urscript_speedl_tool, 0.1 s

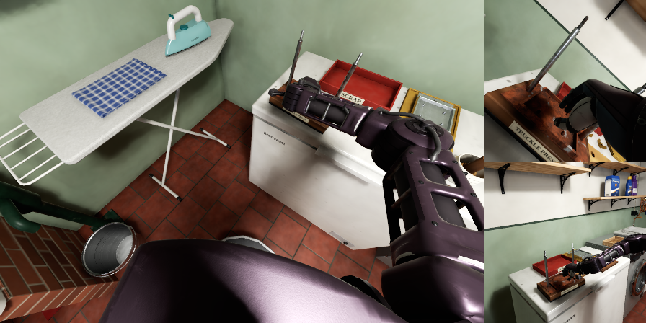R 216 450 529, 20 91 38, 50 -42 75, 17, tips 12 25 105, 17 54 105, 3 54 105, -10 54 102, -23 56 92. Base. Head 15 60. Camera 552, 0 87 49, 100 0 0

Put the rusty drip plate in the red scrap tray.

speedl(in_tool([-0.001, -0.010, 0.025, 0.16, 0.00, 0.01]), a=5)
rq_move(200)
set_thumb([0.000, 0.000, 0.000])
set_index([0.000, 0.000, 0.000])
set_middle([0.000, 0.000, 0.000])
set_ring([0.000, 0.000, 0.000])
set_little([0.000, 0.000, 0.000])
set_base([0.000, 0.000, 0.00])
set_head([0.00, 0.00])
